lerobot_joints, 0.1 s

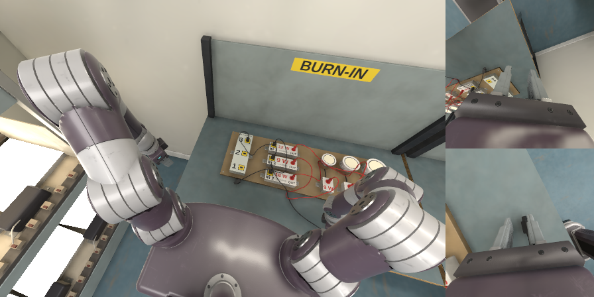R joints 35 26 84 66 -100 26 -8, 242 -435 36, -14 -43 -89, -95 31 0, 32. L joints 42 5 26 129 35 21 -109, 287 329 264, 17 -12 -98, 57 82 0, 36. Torso joints 825. Base. Camera 9 17 887, 52 14 -84, 25 -97 0
{"right_j1.pos": 34.9, "right_j2.pos": 26.5, "right_j3.pos": 83.6, "right_j4.pos": 66.2, "right_j5.pos": -99.5, "right_j6.pos": 26.4, "right_j7.pos": -8.2, "right_grip.pos": 34, "left_j1.pos": 41.6, "left_j2.pos": 4.6, "left_j3.pos": 26.5, "left_j4.pos": 128.6, "left_j5.pos": 34.9, "left_j6.pos": 20.7, "left_j7.pos": -109.5, "left_grip.pos": 38, "t1.pos": 825.1, "forward.pos": 0.0, "left.pos": 0.0, "turn_left.pos": 0.0}

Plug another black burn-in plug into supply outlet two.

{"right_j1.pos": 35.0, "right_j2.pos": 26.7, "right_j3.pos": 83.9, "right_j4.pos": 65.6, "right_j5.pos": -100.7, "right_j6.pos": 26.3, "right_j7.pos": -8.6, "right_grip.pos": 34, "left_j1.pos": 41.6, "left_j2.pos": 4.6, "left_j3.pos": 26.5, "left_j4.pos": 128.7, "left_j5.pos": 34.9, "left_j6.pos": 20.7, "left_j7.pos": -109.5, "left_grip.pos": 38, "t1.pos": 825.0, "forward.pos": -0.1, "left.pos": 0.0, "turn_left.pos": 0.0}
